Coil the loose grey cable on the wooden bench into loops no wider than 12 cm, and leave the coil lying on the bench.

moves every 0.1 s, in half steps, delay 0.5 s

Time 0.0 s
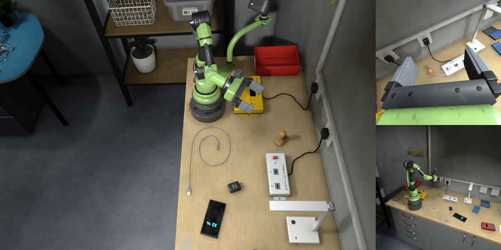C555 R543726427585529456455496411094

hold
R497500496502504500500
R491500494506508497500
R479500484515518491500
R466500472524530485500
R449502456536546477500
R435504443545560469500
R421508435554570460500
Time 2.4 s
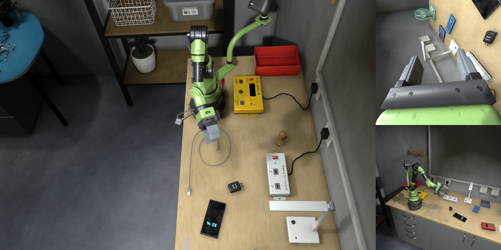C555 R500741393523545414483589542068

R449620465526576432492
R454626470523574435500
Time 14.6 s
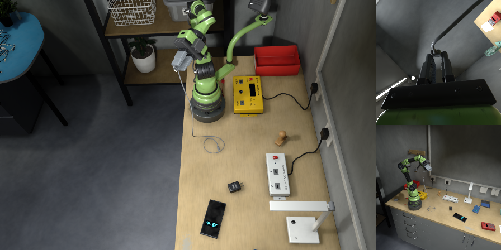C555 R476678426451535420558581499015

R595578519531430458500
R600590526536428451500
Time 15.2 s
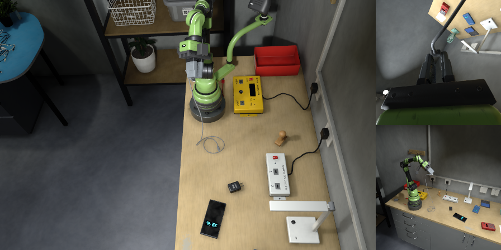C555 R490691426498562421571556543015

R582608536548394483500
R569610534539384503500
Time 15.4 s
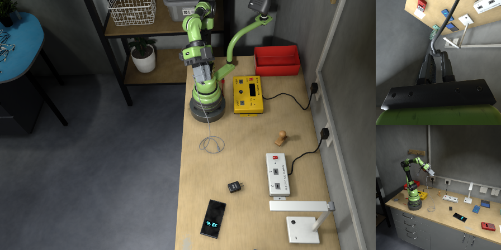C555 R498698427521567429567543561015

R557612532528376517500
R540614527518374529500
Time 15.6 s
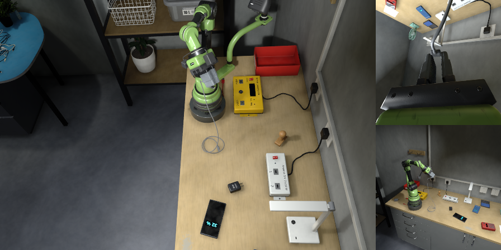C555 R506706430544570445557526578015

R524618522509372537500
R509622517501374540500
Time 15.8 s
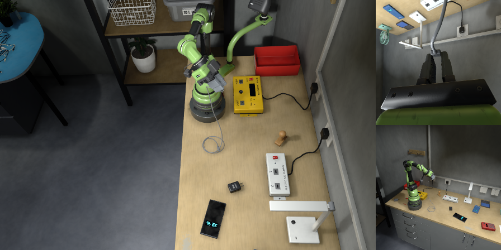C555 R513715433562571468537510592015

R498626513498374543500
R485630509495374542500
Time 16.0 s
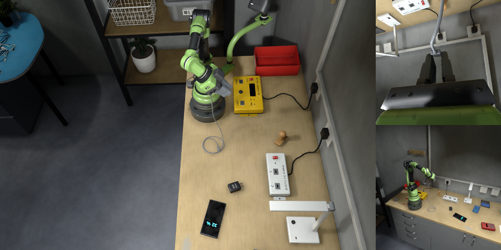C555 R518723435568573496506500600015

R476630504495376542500
R468630504499376539500
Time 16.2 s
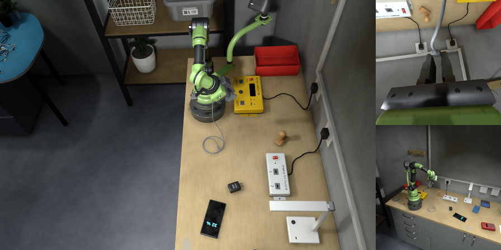C555 R521732437559578522472494596015

R462628503501376536500
R458620504504376534500
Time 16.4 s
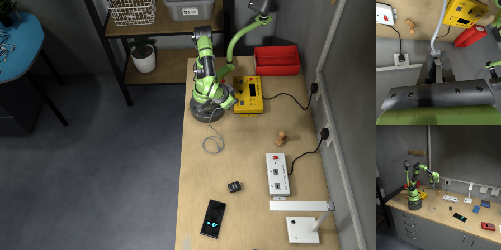C555 R522742439539583540442489581015

R456608504506374531500
R456592502509372527500
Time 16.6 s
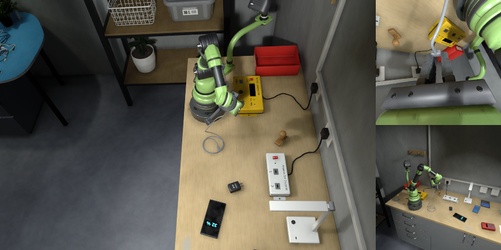C555 R521752440514587548420481557015

R457576498513370524500
R462560491520370519500
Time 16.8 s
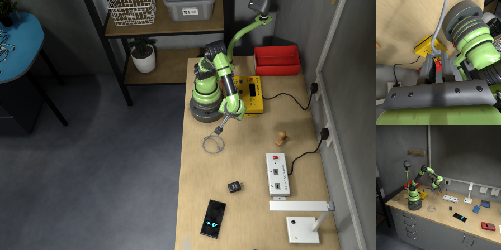C555 R519763440488587548408472527015

R467550486525372514500
R474542482532376510500
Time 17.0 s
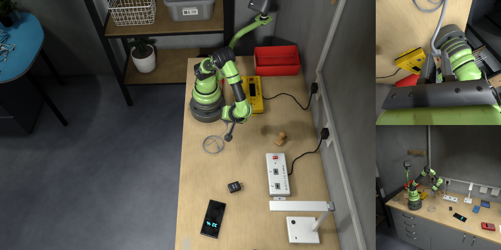C555 R515772440464584541407463495015

R478540480538380505500
R484540479543386500500
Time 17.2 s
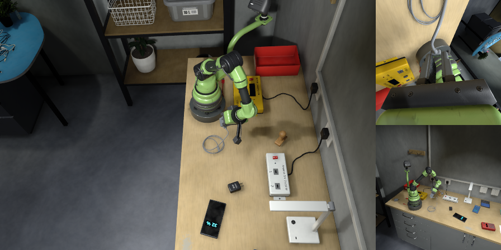C555 R511780441445579527418456463015

R488542480546392494500
R493544483548400487500
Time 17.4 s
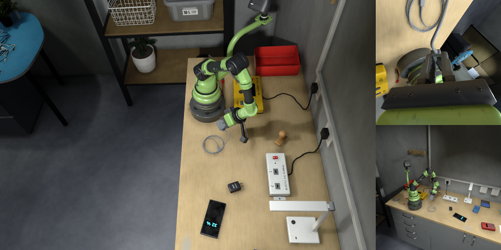C555 R508785440434575510439455435015

R494544487552408482500
R494546491553416478500
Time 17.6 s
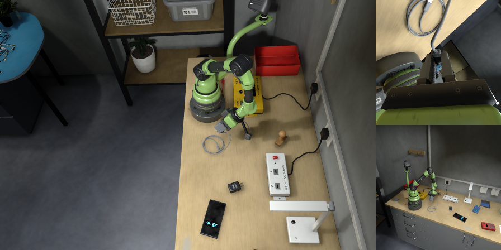C555 R506788438432573493466460415015

R495548495552424474500
R491548498548428473500
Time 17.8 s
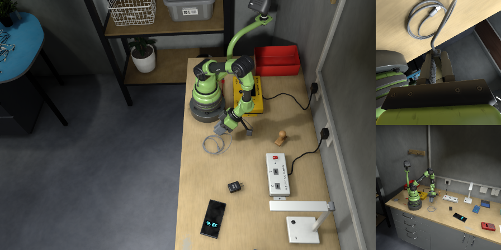C555 R504791437436574481495471404015

R488548502544434476500
R478546504534442484500
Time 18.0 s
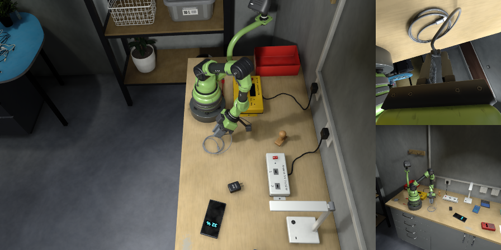C555 R504795435444579475520484403015

R470542505520454496500
R460532505500472512500
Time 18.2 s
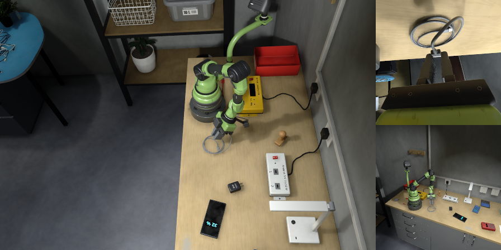C555 R503798434455586476541496409015

R454522504485488527500
R458512504474498537500
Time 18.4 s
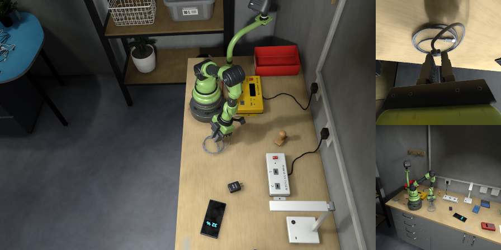C555 R503802434466592480558504418015

R464504503469502540500
R476498500472502534500
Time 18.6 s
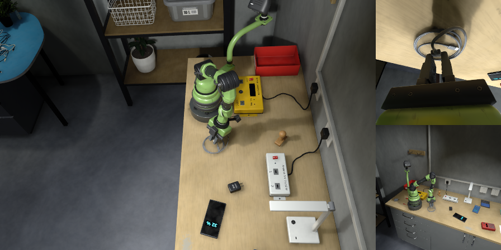C555 R501806434473595484570508429015

R484496499478500526500
R490496500
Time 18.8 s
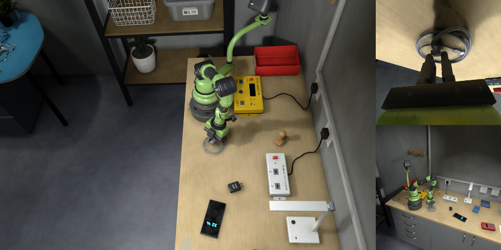C555 R498809435472594482575510435015

hold
hold
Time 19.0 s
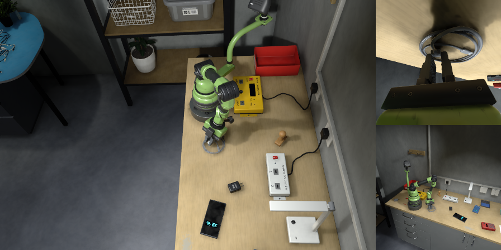C555 R494810435462589476574513434015

hold
hold
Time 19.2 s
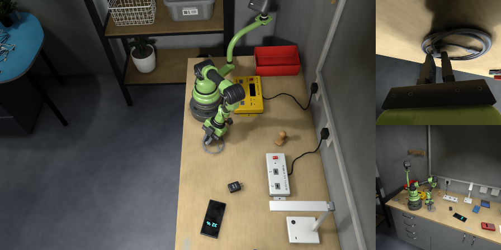C555 R492809435454583469572515433015

R500500500500500500511
hold
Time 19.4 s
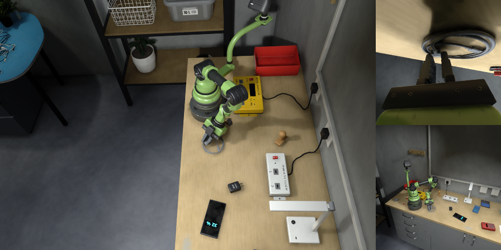C555 R492809435450580466572516432015

hold
hold
R500498498498502500500
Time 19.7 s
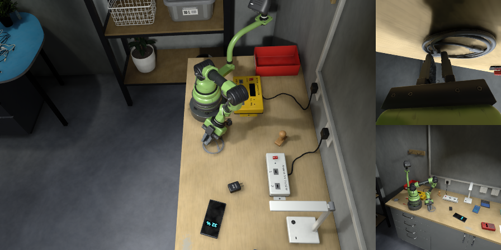C555 R491809435450580466572516432015

R500496498496504503500
R500490498495508505500
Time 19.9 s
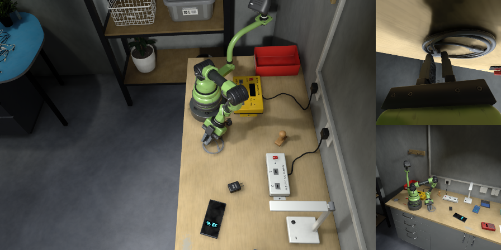C555 R491809435450580466572516432025

R498482500489512508500
R498468498483520509500
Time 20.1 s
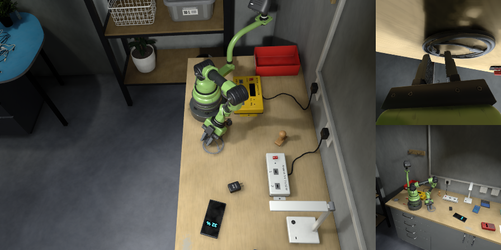C555 R491809435450580466572516432026

R498454498474526511500
R501436494463534511517
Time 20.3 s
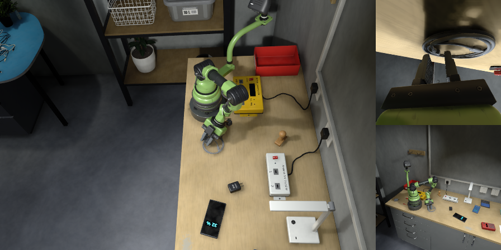C555 R491809435450579466572516432026

R502416489453542511500
R507400484444546504522
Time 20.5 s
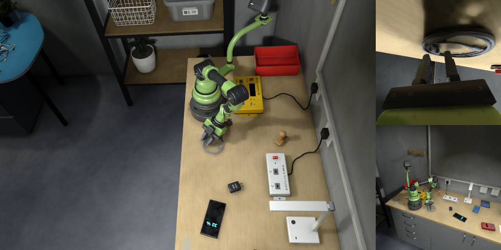C555 R491809435449579466571516431026

R512390477438546495500
R519386470436542483517
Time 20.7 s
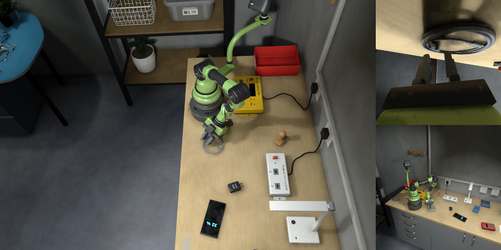C555 R491807435445576465567515428026

R526386463438534473500
R529390458445524465517
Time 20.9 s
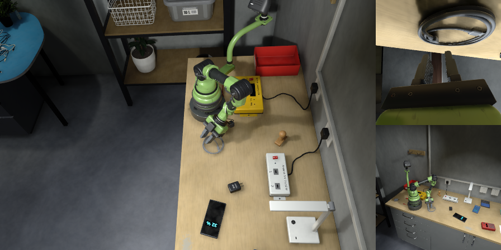C555 R491802435440571464561511421038

R533400457451514464500
R527418460460506469500
